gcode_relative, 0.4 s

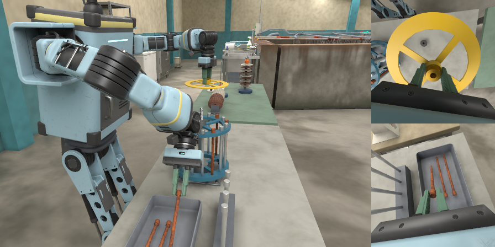R 407 -335 135, 0 -60 -80, -100 0 0, 16. L 393 361 325, -1 0 -100, 33 95 0, 37. Base. Camera 560 -950 571, -20 92 -34, 98 20 -1

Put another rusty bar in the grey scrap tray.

T1 G91 G1 X-0.2 Y-1.1 Z-69.1 A16.3 B-0.1 C0.4 S11.0
T2 G91 G1 X0.0 Y0.0 Z0.0 A0.0 B0.0 C0.0 S27.8
